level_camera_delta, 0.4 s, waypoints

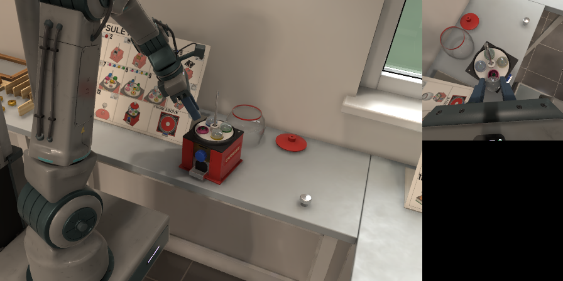R -3 542 935, 49 87 6, 12 1 -99, 31. Base. Camera 718, 4 56 83, 100 -7 0

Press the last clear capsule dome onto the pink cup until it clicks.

R499509497500496501470 B500500500
